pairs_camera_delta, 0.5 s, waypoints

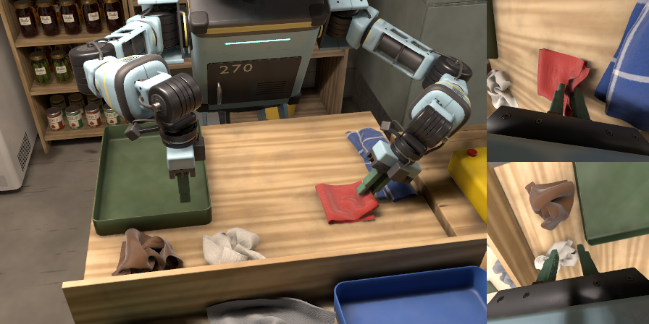R -116 53 1011, 0 79 62, -13 -61 78, 36. L 285 67 1193, -53 69 50, 84 37 39, 14. Base. Camera 832, -1 -78 -62

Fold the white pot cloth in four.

R: position x=+0 y=+0 z=+0 | L: position x=+11 y=-30 z=-14 rotation rx=-1.1 ry=+3.2 rz=-1.6 grip=+10 | base forward=+0 left=+0 turn_left=+0.0
